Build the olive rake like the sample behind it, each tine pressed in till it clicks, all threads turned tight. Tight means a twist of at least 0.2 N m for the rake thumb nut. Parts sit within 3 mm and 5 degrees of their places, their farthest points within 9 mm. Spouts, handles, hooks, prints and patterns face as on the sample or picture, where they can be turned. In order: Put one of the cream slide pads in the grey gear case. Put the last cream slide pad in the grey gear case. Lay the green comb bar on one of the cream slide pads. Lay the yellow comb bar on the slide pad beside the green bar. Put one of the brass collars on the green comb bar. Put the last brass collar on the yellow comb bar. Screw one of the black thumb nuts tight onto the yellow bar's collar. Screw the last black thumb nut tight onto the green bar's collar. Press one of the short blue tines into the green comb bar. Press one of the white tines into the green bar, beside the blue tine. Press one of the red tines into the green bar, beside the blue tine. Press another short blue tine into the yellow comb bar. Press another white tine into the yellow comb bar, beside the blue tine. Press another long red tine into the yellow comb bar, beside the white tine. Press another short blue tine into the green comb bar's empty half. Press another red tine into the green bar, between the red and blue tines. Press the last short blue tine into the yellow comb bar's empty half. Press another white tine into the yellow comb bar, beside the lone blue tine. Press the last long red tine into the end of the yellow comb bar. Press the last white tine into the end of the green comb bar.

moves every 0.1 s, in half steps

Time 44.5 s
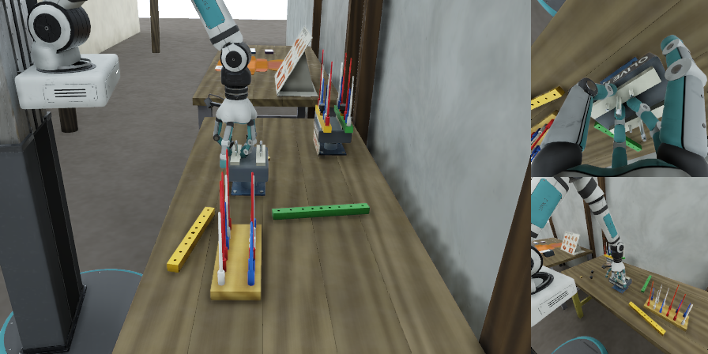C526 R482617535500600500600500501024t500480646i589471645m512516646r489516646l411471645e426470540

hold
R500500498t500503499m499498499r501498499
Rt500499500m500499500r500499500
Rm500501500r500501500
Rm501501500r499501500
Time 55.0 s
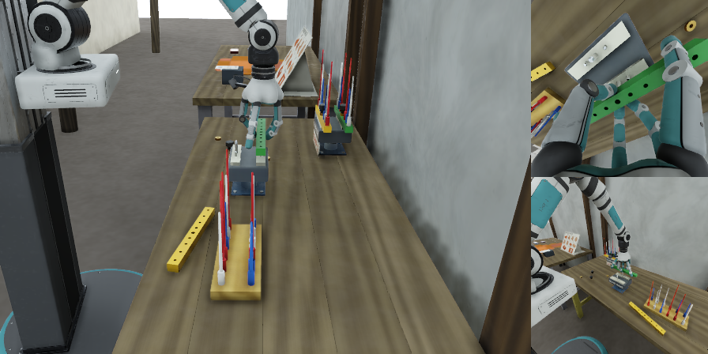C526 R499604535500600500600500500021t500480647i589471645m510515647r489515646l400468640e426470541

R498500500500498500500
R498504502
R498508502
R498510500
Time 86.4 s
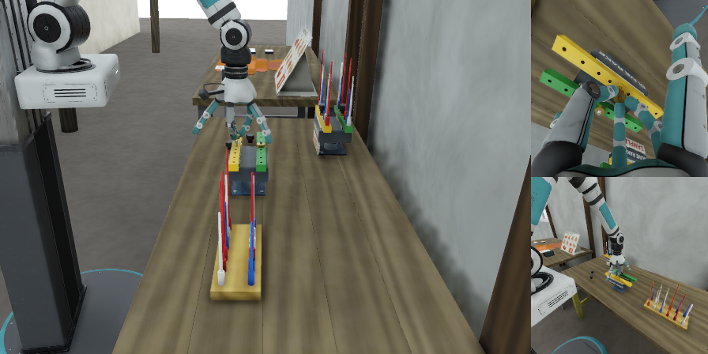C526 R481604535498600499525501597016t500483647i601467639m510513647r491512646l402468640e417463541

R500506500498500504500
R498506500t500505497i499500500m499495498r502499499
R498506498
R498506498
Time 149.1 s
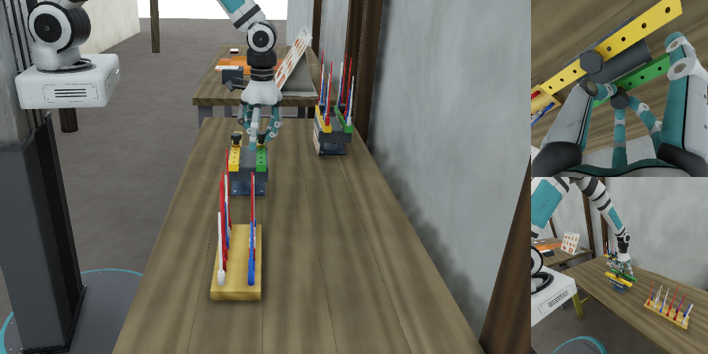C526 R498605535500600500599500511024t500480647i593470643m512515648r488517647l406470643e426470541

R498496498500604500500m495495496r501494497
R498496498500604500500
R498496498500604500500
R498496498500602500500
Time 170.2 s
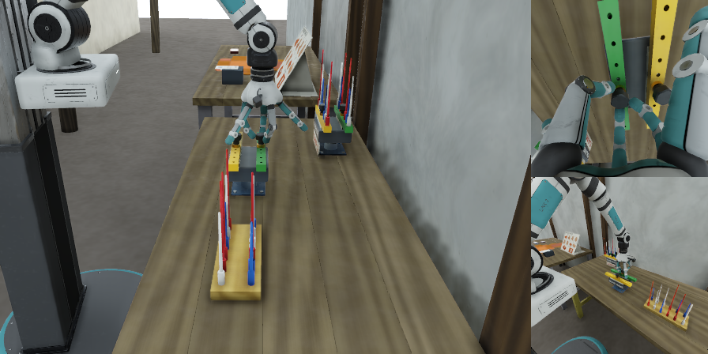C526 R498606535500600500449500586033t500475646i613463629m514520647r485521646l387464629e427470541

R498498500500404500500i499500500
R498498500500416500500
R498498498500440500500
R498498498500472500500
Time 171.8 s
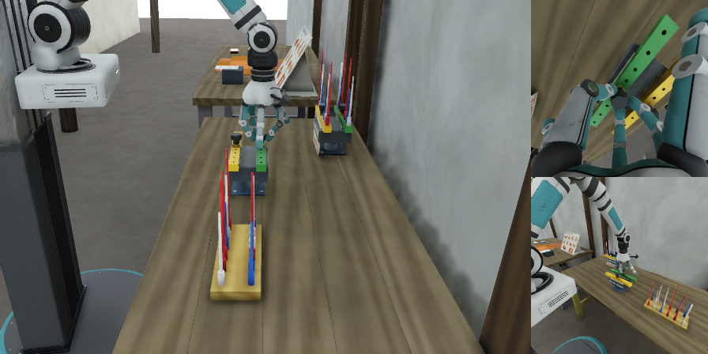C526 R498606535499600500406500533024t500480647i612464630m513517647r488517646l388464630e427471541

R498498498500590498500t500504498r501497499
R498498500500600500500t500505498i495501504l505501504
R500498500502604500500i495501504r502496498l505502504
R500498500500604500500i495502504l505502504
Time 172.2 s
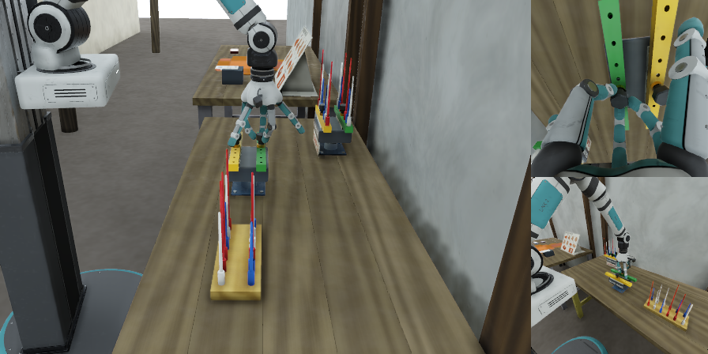C526 R498606535500600500457500590024t500481647i605466636m513516647r488516646l395466636e427470541

R498498498500604500500r502497498
R498498498500604500500i499500501m495496497l503501502
R500498500500604500500i499500500
R500498500500604500500
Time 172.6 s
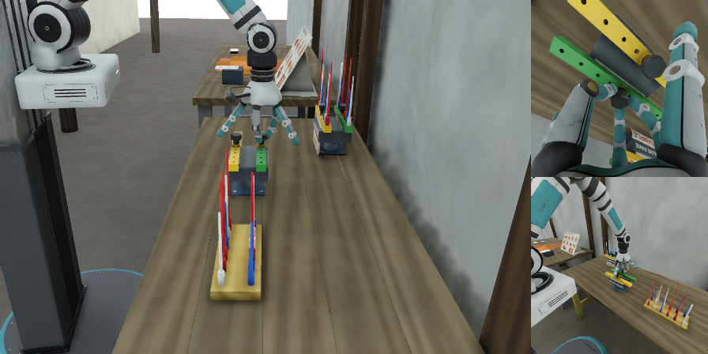C526 R498606535500600500525500597024t500481647i602467638m512516647r488516646l399468639e427471541

R500498498500604500500i500500499l502501501
R500498498500604500500
R500498498500604500500t500506497l503501502
R500498498500604498500r501497499l503501502
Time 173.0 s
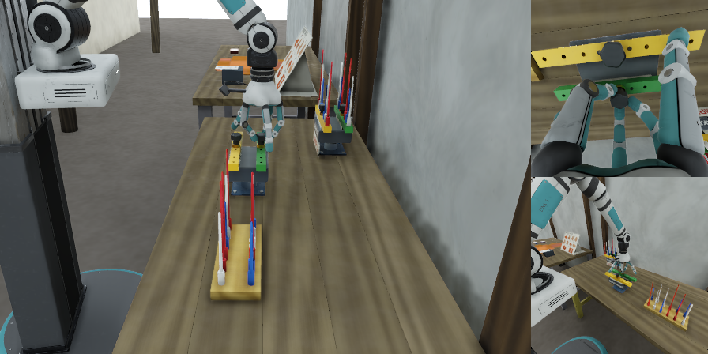C526 R498606535500600500591500542024t500480647i597468642m512516647r488516646l402469641e427471541

R500498498500604498500
R500498498500604500500
R500498498500604500500
R500498498500602500500
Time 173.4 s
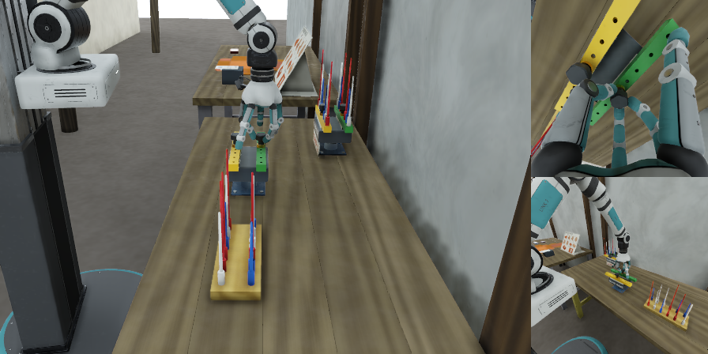C526 R498606535500600500597500474024t500480647i597468642m512516647r488516646l404469642e427471541

R498498498500602500500
R498498498500604500500
R498498498500604500500
R498498498500604500500
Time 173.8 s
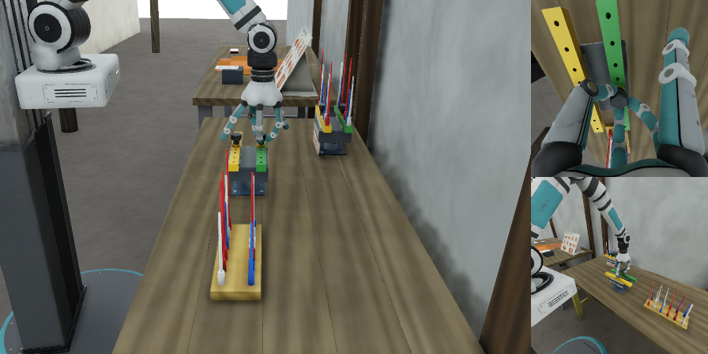C526 R498606535500600500550500413024t500480647i597468642m512516647r488516646l404469642e427471541

R498498498500604500500
R498498498500604498500m496497498r502497498
R498498498500604498500
R498498498500604500500
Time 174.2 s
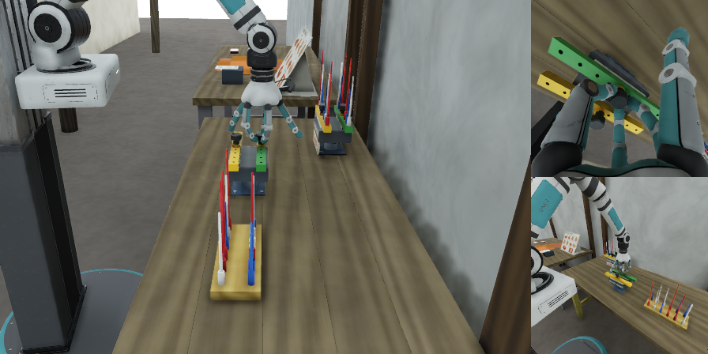C526 R498606535500600500464500407024t500481647i597468642m512516647r488516646l404469642e427470541

R498500498500604500500
R498498498500604500500
R498498500500602500500
R498498498500590500500t500505497m496498498r501497499
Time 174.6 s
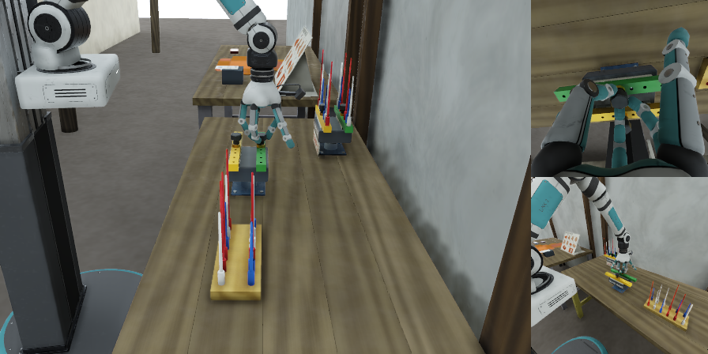C526 R498606535500600500409500459024t500481647i597468642m513516647r489517646l404469642e427471541

R498498498500570500500t500504498i506498496l499499499
R498500498500538500500i507498495r499497499l498499498
R498500498500512500500t500506497m494498498r499496499
Ri503499498r499495498l500500499
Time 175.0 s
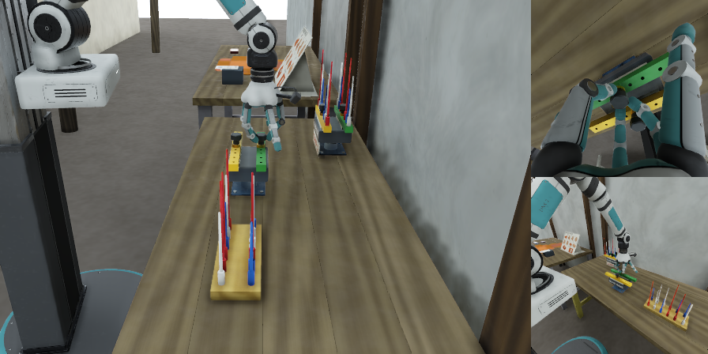C526 R498606535500600500400500491025t500480647i601467639m512516646r489518646l403469641e427471541

Rt500507497i501500499l502501501
R498498500r499494498l503501502
hold
Ri497501502r498494499
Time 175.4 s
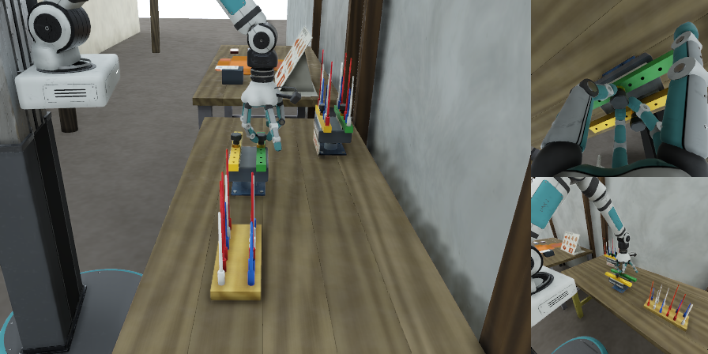C526 R498606535500600500400500490024t500480647i602467638m512517647r489518646l405469642e427471541

hold
Ri496501503m496497498
hold
hold
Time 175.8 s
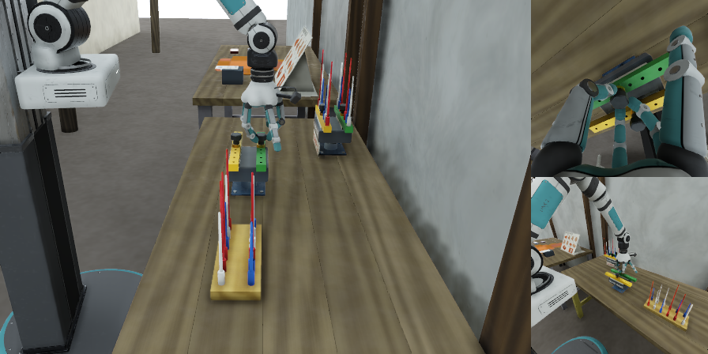C526 R498606535500600500400500490024t500480647i599468641m512517647r489517646l406470643e427471541

R496498500500498500500t500505498i500500499m498498499r499496499
R496498500500490500500t500501500i501500499m499499500r500499500
R498498500500466500500t500500499m500501500r500501500
R498500500500440500500t500500499m500501500
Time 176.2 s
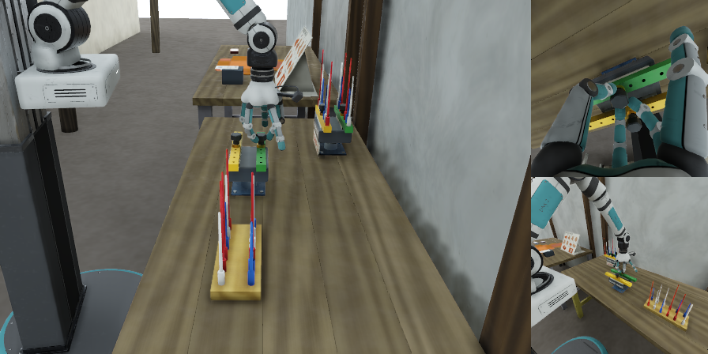C526 R498606535500600500402500478026t500479647i599468640m512517647r488518646l406470643e427470541

R498500500500418500500t500499500r499501500
R498498500500404500500t500499500m501500500r499502500
R498498500500400500500t500497500m503502499r498503500
R498498498500398500500t500497500r499502500
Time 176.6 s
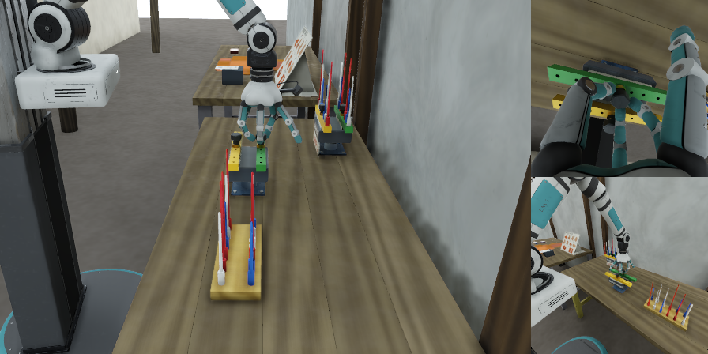C526 R498606536500600499446499416030t500477647i599468640m513519646r487520646l406470643e427471541

R500498498502396500500m502502500r499501500
R500498498502398500500i506498495r499500500l491497494
R498498498500398500500t500499500i510497493l487496492
R498498498500398500500i510496492r499500500l486495490
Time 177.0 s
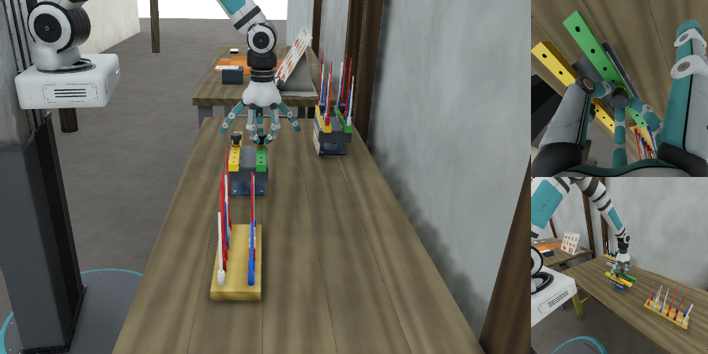C526 R498606535500600500522500402034t500475647i606466635m515520647r486520646l396466636e427470541

R498498500500398500500i508497494r499500500l490497492
R498498500500398500500
R498498500500398500500i503499498l498499498
R498500498500398500500
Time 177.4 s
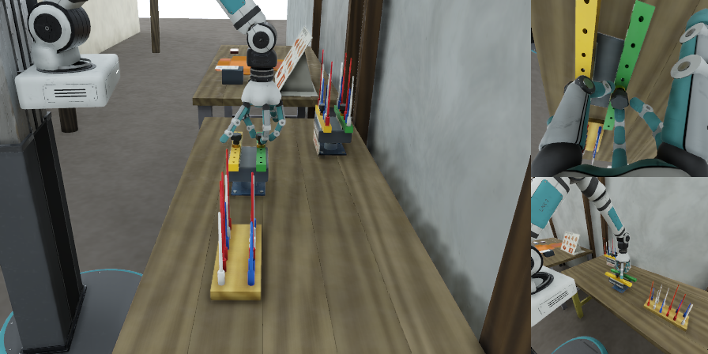C526 R498606536500600500584500445034t500475647i611464631m515520647r486520646l393465634e427470541

R500500498500396500500
R500498498500396500500
R498498500500398500500i501500499
R498498500500398500500
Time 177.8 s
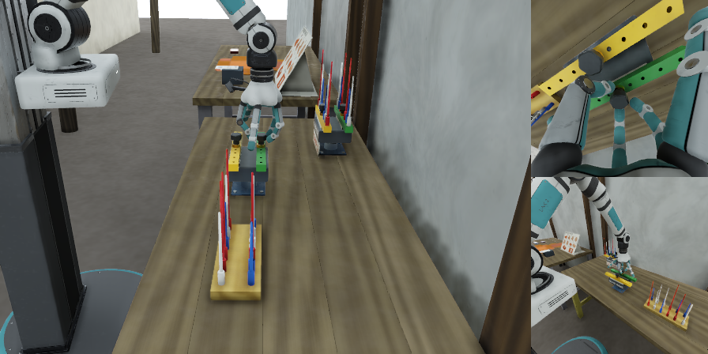C526 R498606536500600500598500521034t500475647i612463629m515520647r486520646l393465634e427470541

R498498498500398500500
R498498498500398500500
R498498498500398500500
R498498500500398500500
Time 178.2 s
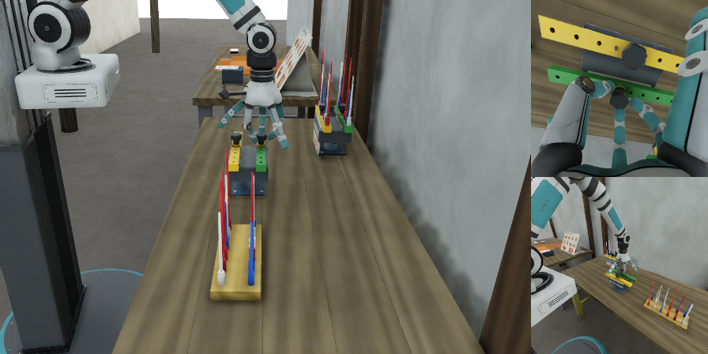C526 R498606535500600500563500578034t500475647i613464629m515520647r486520646l393465634e427470541

R498498500500398500500
R498498500500398500500
R498498498500398500500
R498500498500398500500
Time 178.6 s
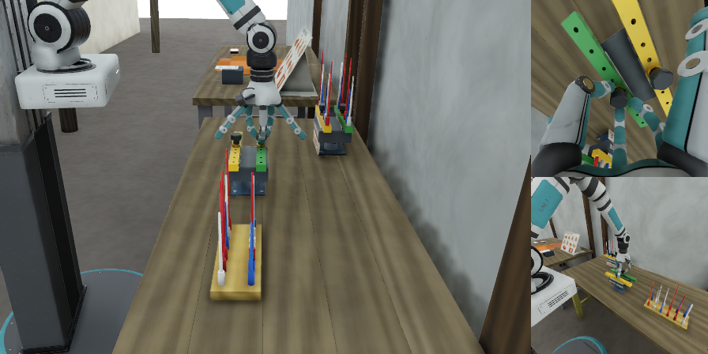C526 R498606535500600500490500600034t500475647i613464629m515520647r486520646l393465634e427470541

R500500498500396500500
R500498500500396500500
R498498500500398500500
R498498498500408500500
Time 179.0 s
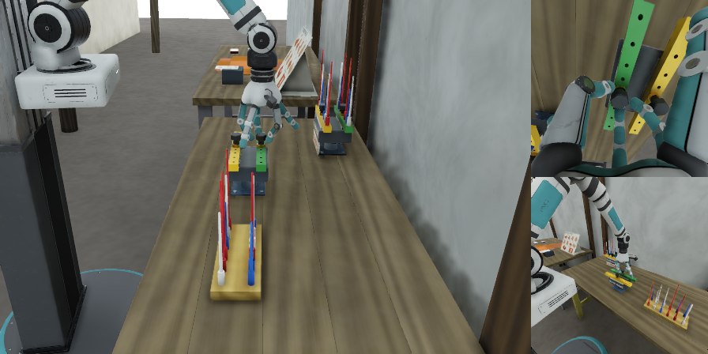C526 R498606536500600500423500563034t500475647i613464629m515520647r486520646l393465634e427471541

R498498498500422500500
R498498498500450500500
R498498500500480500500
hold
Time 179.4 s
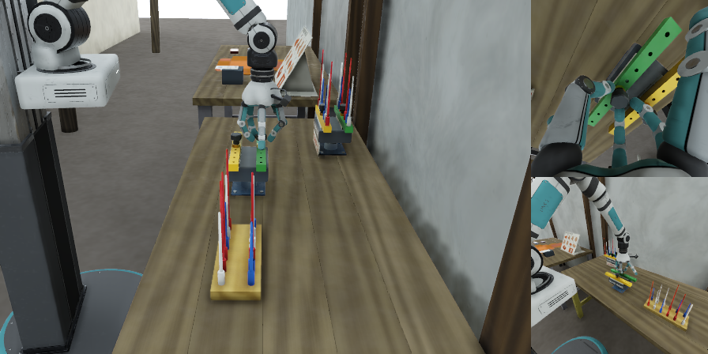C526 R498606536500600500404500528034t500475647i613464629m515520647r486520646l393465634e427471541

hold
R498498498502498500500t500501500m499499500l494498495
R498498498502494500500t500505500m497496500r502497500
R498498498500494500500t500505500r503496500
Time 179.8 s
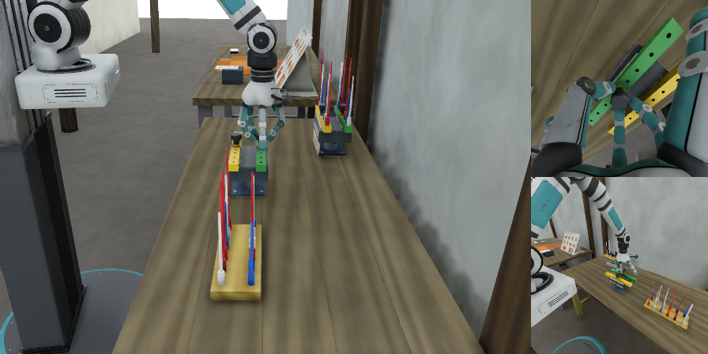C526 R498606535500600500404499526032t500476647i613464629m514519647r486520646l390464632e427471541

Rt500505500m497496500
Rt500506500m497495500r503496500
R498498500500506500500t500500499m498497500r503496500
R498500500500528500500t500503499m498498499r501499500
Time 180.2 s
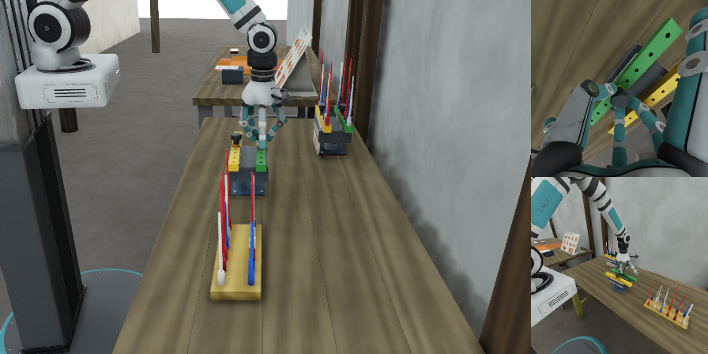C526 R498606535499600500404499527024t500480648i613464629m512516648r489516647l389464631e427471541

R498500500500554498500t500506497i498501502m496496497r502497498l500500499
R500500498500580498500t500508496i495502504m495496496r501496497l503501503
R498500498500596500500i494502505m493496496l505502504
R498498498500600500500t500507497i494502505m491497497l505502504
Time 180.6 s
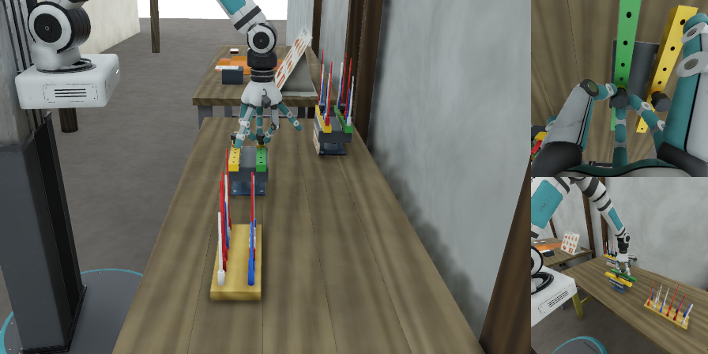C526 R498606535500600500440500580024t500480647i608465633m515514647r491517646l394465635e427471541

R496498498500602500500i494502504
R498498500500602500500i494502505m494498498r498493498l506502504
R502498500500602500500i494501504m495499498r496491498l506502504
R500500500500602500500i495501503m494500498r496490498l506502504
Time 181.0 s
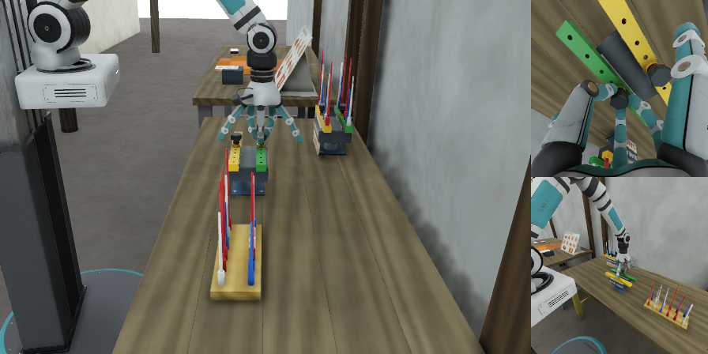C526 R497606535499600500512500599023t500481647i601467638m515512646r490518646l400468639e427471541

R500498500500604500500t501507497i494502504m490502498r499492498l505502503
R502498500500604498500
R502500498500602498500t501507497i496501503m496499499r495491498l504501502
R500498498500602500500t501507497i496501502
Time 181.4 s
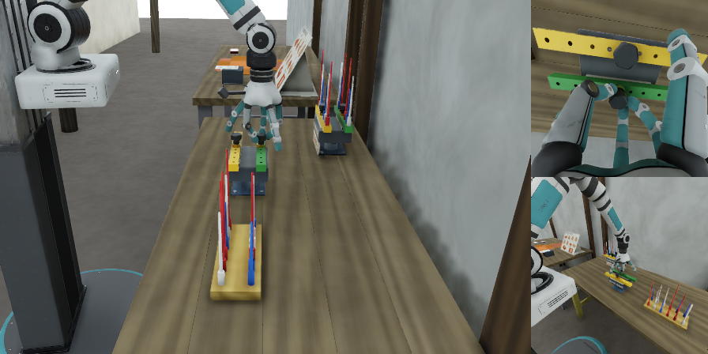C526 R498606536500600500571500570023t500480647i596469641m511515646r494519646l404469642e427470541

R500498498500604500500
R500500500500604500500t501507496m491501498
R500500496500602500500
R498498496500602498500t501507496m496499498
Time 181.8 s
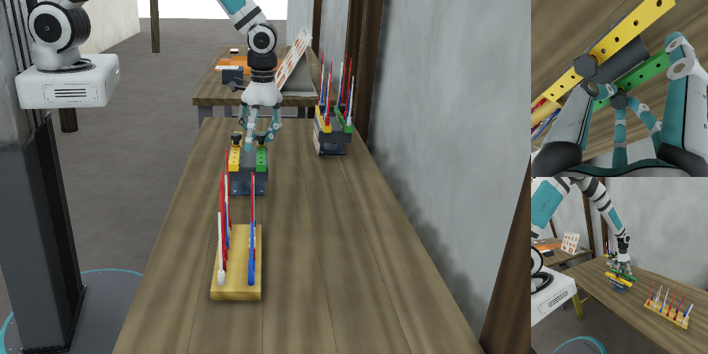C526 R498606536500600500600500500023t500481647i593470643m511515647r489517647l406469643e427471541

R498498498500602498500
R500500500500602500500t501506497m491499497r500493497
R498500498500604500500
R496498496500604500500t501506497m496498498
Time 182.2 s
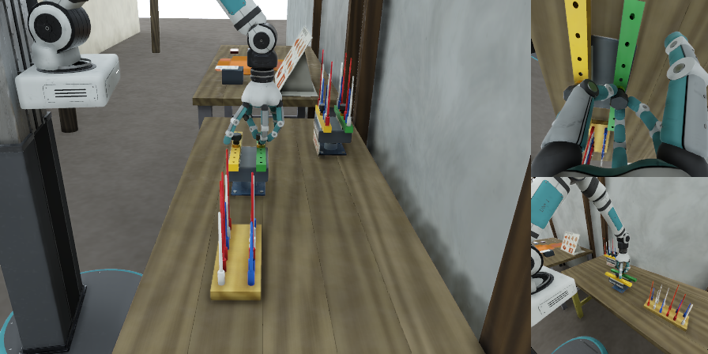C526 R498606536500600499571500430023t500481647i593470643m511515646r488517647l406469643e427471541

R498498498500600500500
R498500498500588500500t501506497m491500498
R496500498500570500500
R496498500500540500500
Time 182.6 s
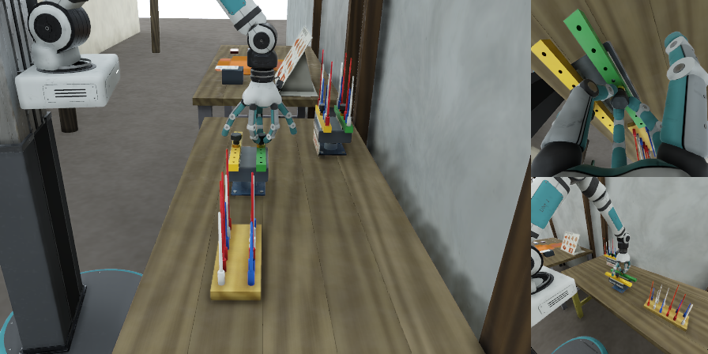C526 R498606535500600500511500401023t500481646i593470643m512516647r487515646l406469643e427471541

hold
hold
R498498498500526500500t501505498r503494498
R498498498500554500500
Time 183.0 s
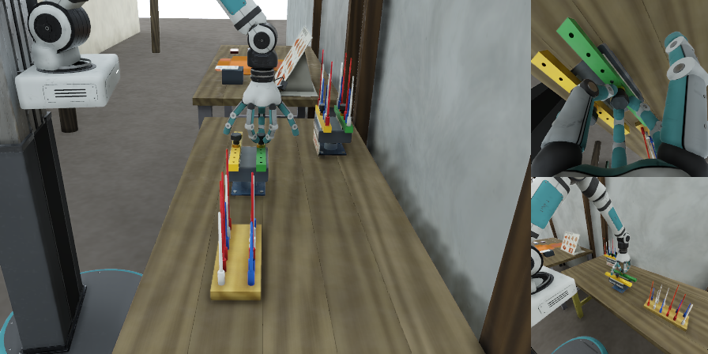C526 R498606535500600499495499400023t500481646i593470643m513515647r488516647l406469643e427471541

R498500498500574500500
R498500498500586498500
R496500498500580500500
R496498500500564500500t501506497r497491497
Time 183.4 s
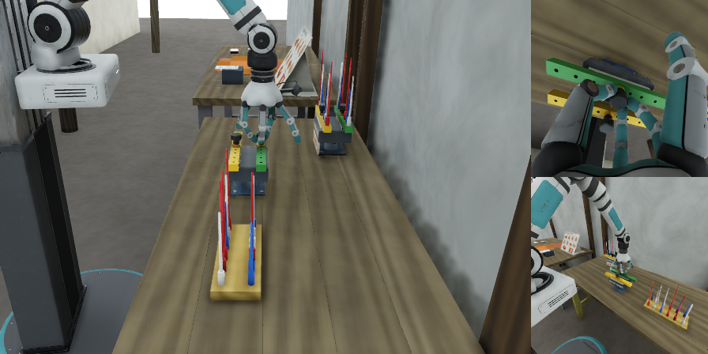C526 R498606535499600500442499419023t500480647i593470643m510516647r493518646l406469643e427471541

R498500500500536500500
Rt501507497m496498498
hold
R498498500500502500500
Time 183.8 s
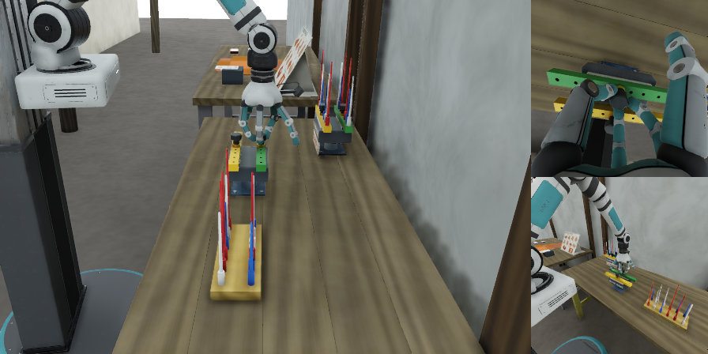C526 R498606535499600500434499425023t500481647i593470643m511516647r487515646l406469643e427471541

Rt501506498m494497498r501494498
hold
R498498500500504498500
R498500500500524498500
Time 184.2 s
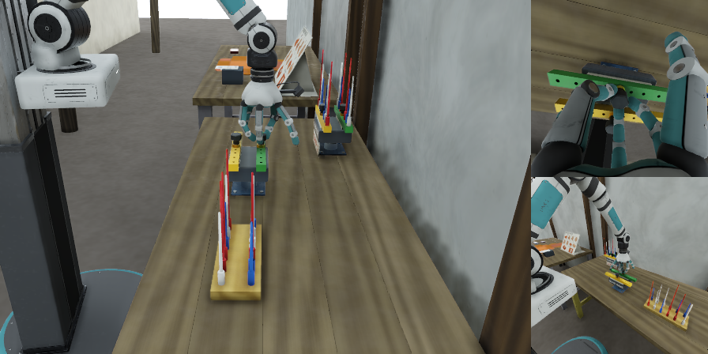C526 R498606535500600499431500428023t500481647i593470643m512516647r487515647l406469643e427471541

R498500500502546500500t501506497r502495497
R498500500502566500500
R498500498500578500500
R498500498500574500500
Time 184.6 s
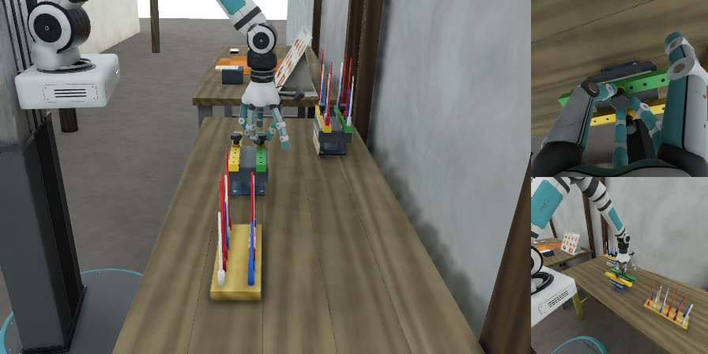C526 R498606535500600500405500470023t500480647i593470643m511516647r491518646l406469643e427471541

R498498500500560500500t501507497m492498497r498492498
R498498500500534500500
R498498500500512500500
hold
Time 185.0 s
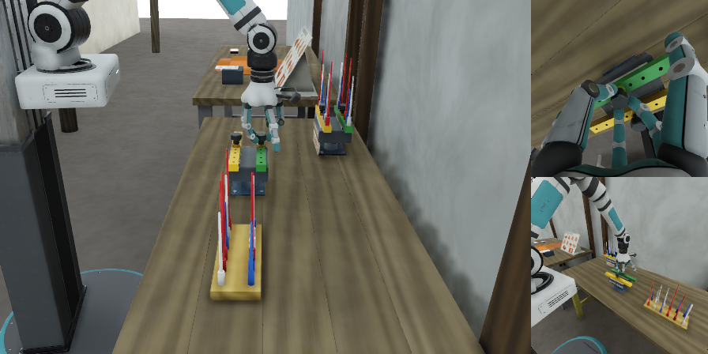C526 R498606535500600500400500491023t500481647i593470643m512516647r488515646l406469643e427471541

hold
R498498500500496500500t500503499m496499499r501497499
R498498500500488500500t500501500m499500500r500501500
R498498500500468500500t500499500m500501500
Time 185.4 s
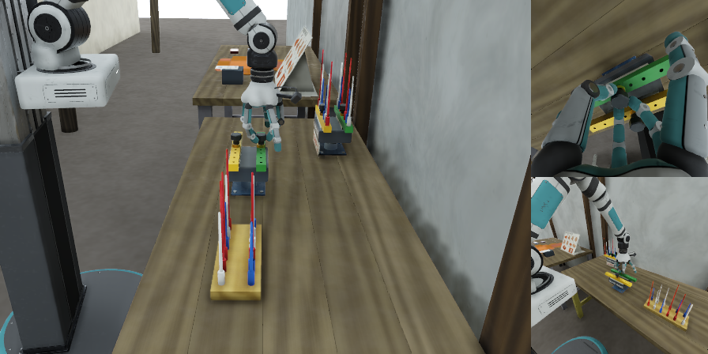C526 R498606535500600500401500486024t500480648i593470643m513516648r487516647l406469643e427471541

R498498498500446500500m500501500
R498500498500424500500t500499500m501501500r499501500
R498500498500410500500r499502500
R498498500500404500500t500495499i501500499m503503499r498505499l499500499
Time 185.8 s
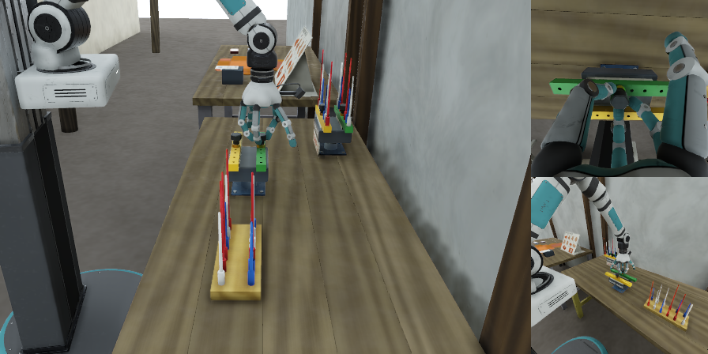C526 R498606535500600500428499431028t500478648i593470643m513518648r486517647l406469643e427471541

R498498500500402500500t500494499i510497494r498504500l490497494
R498498498502402500500t500497499i514495491r499502500l488496492
R500498498502402500500i512496492m500501500l488496492
R500498498500402500500i509497493r501500500l490497492
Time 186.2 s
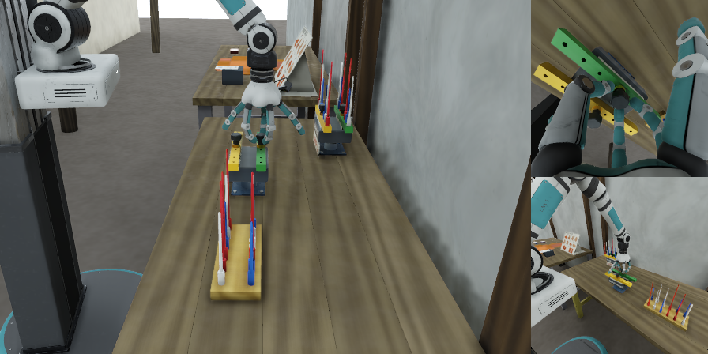C526 R498606535500600500485500401035t500474647i605466635m515520647r484520646l395466635e427471541

R498498500500402500500i507498494
R498498500500402500500l496499496
R498498498500402500500
R498500498500402500500
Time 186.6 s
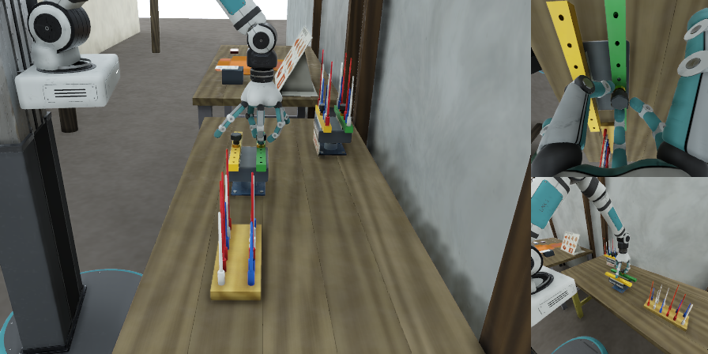C526 R498606535500600500557500418034t500474647i611464630m515520647r485520646l388464630e427471541

R498500498500402500500i501500499
R498498500500402500500
R500498500500404500500
R500498500500416500500
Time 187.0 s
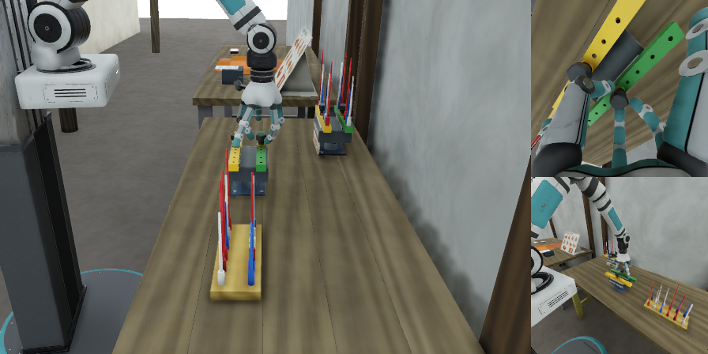C526 R498606535500600500597500477034t500474647i612464629m515520647r485520646l388464629e427471541

R498498498500434500500
R498498498500462500500
hold
hold
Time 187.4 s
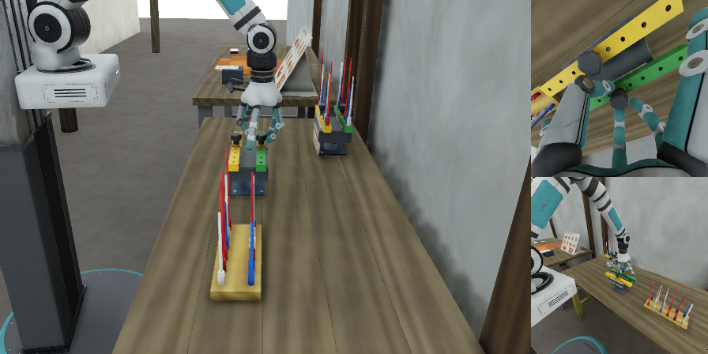C526 R498606535500600500600500509034t500474647i612464629m515520647r485520646l388464629e427471541

R498498500500496500500t500502500m499498500r501499500
R498498500500492500500t500505500m497495500r502497500
Rt500505500r502496500
Rt500505500m496495500r503496501
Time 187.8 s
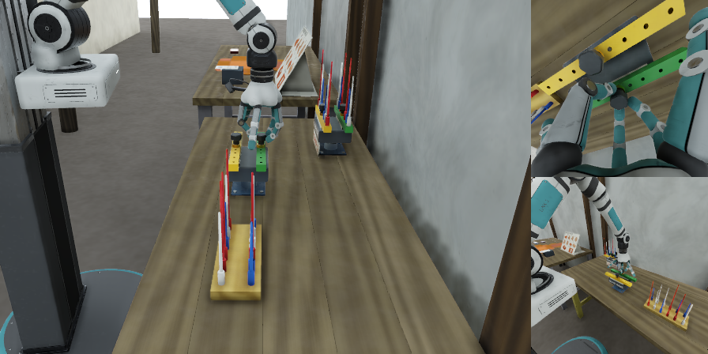C526 R498606536500600500599500513027t500478647i612464629m513517647r487518646l388464629e427471541

Rt500505500m496495500r503496500
R498498498502504500500t500501499m499499499r501499499
R498500498502526500500t500504497i500500501m497497497r502497497l502500502
R498500498500550500500t500506496i497501503m496495496r503496497l505501504
